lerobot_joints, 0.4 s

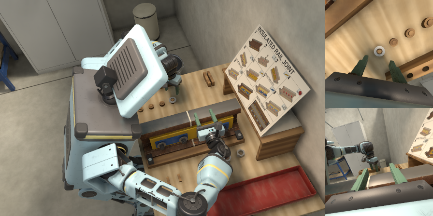R joints 128 49 -119 109 31 38 -126, 476 -51 263, 0 100 0, 100 0 -1, 60. L joints 99 62 -77 128 -97 93 -69, 395 269 99, -1 0 -100, -73 69 1, 60. Torso joints 410. Base. Camera 252 -766 1316, 4 61 -79, 97 -22 -12
{"right_j1.pos": 127.6, "right_j2.pos": 48.8, "right_j3.pos": -118.7, "right_j4.pos": 108.7, "right_j5.pos": 31.0, "right_j6.pos": 38.2, "right_j7.pos": -126.1, "right_grip.pos": 54, "left_j1.pos": 99.1, "left_j2.pos": 62.4, "left_j3.pos": -77.0, "left_j4.pos": 127.8, "left_j5.pos": -97.2, "left_j6.pos": 93.2, "left_j7.pos": -69.1, "left_grip.pos": 54, "t1.pos": 410.1, "forward.pos": 0.0, "left.pos": 0.0, "turn_left.pos": 0.0}

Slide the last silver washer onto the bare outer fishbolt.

{"right_j1.pos": 127.6, "right_j2.pos": 48.6, "right_j3.pos": -118.7, "right_j4.pos": 108.6, "right_j5.pos": 31.0, "right_j6.pos": 38.2, "right_j7.pos": -126.1, "right_grip.pos": 54, "left_j1.pos": 96.0, "left_j2.pos": 62.1, "left_j3.pos": -78.5, "left_j4.pos": 127.2, "left_j5.pos": -101.0, "left_j6.pos": 90.6, "left_j7.pos": -69.3, "left_grip.pos": 54, "t1.pos": 410.0, "forward.pos": -0.1, "left.pos": 0.0, "turn_left.pos": 0.0}
